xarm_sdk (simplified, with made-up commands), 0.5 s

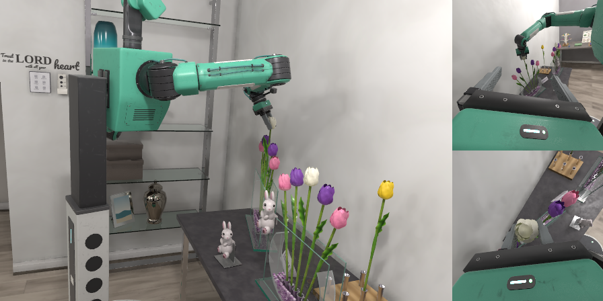R 664 -189 1289, 29 -44 -85, -90 -44 -8, 41. L 403 358 1460, 32 -95 -7, -87 -26 -41, 110. Base. Camera -475 -1342 1528, 59 77 -23, 80 -59 8
right.set_servo_cartesian([664.2, -189.1, 1289.0, -174.7, -31.3, -66.7])
right.set_gripper_position(316)
left.set_servo_cartesian([402.5, 357.9, 1459.7, -99.7, -65.6, -152.5])
left.set_gripper_position(850)
base.move(0.0, 0.0, 0.0)

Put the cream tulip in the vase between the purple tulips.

right.set_servo_cartesian([664.3, -189.9, 1264.4, -174.4, -31.0, -66.8])
right.set_gripper_position(303)
left.set_servo_cartesian([402.6, 357.8, 1459.7, -99.7, -65.5, -152.5])
base.move(0.0, 0.2, 0.0)
